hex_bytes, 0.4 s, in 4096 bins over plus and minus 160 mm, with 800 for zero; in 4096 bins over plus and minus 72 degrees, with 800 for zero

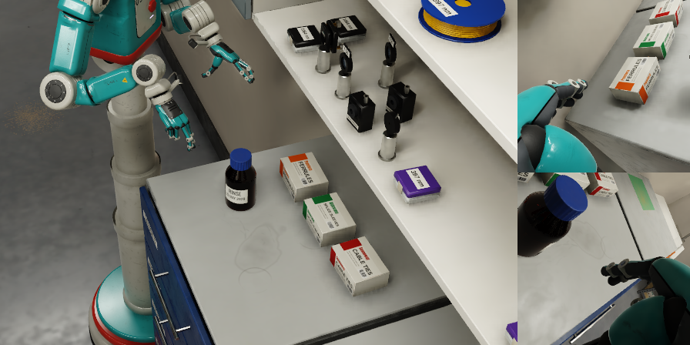R -149 1189 1420, -1 100 0, 70 1 -72, 63, tips 10 -8 81, 16 69 82, 4 70 83, -6 26 44, -14 26 39. L -52 1175 1609, -5 90 -42, -96 7 26, 63, tips 10 25 70, 14 -89 70, 3 -88 71, -8 -88 68, -20 -83 55. Camera 1362, 1 67 74, 100 -2 0

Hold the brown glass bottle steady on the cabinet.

A84AEA77C800803AC9000800800800800800800800800800800800800800800800AA96407FD8ADAF571E000800800800800800800800800800800800800800800800
